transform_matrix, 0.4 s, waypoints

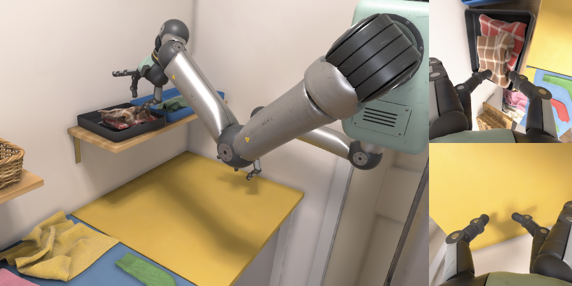R 488 -228 914, 21 -3 -98, 97 -13 21, 41, tips 0 -30 145, 23 103 129, 0 28 146, -23 103 129. L 701 85 1213, 51 0 -86, -86 3 -51, 30, tips 0 25 145, 23 -100 131, 0 -23 147, -23 -102 129. Base. Camera -24 854 1549, 47 -79 -41, -84 -54 8
right matrix: 0.130 0.970 0.206 0.488 0.992 -0.126 -0.031 -0.228 -0.004 0.208 -0.978 0.914; gripper: 0.041; thumb: 0.000 -0.030 0.145; index: 0.023 0.103 0.129; middle: 0.000 0.028 0.146; ring: -0.023 0.103 0.129
left matrix: -0.028 -0.860 0.509 0.701 -1.000 0.031 -0.003 0.085 -0.013 -0.509 -0.861 1.213; gripper: 0.030; thumb: 0.000 0.025 0.145; index: 0.023 -0.100 0.131; middle: 0.000 -0.023 0.147; ring: -0.023 -0.102 0.129
base: 0.000 0.000 0.000

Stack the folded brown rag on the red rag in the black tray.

right matrix: 0.130 0.970 0.206 0.488 0.992 -0.126 -0.031 -0.227 -0.004 0.209 -0.978 0.914; thumb: 0.000 -0.031 0.144; index: 0.023 0.102 0.129; middle: 0.000 0.029 0.146; ring: -0.023 0.102 0.130
left matrix: -0.027 -0.810 0.586 0.692 -0.999 0.033 -0.001 0.089 -0.018 -0.586 -0.810 1.248; gripper: 0.031; index: 0.023 -0.103 0.128; middle: 0.000 -0.024 0.147
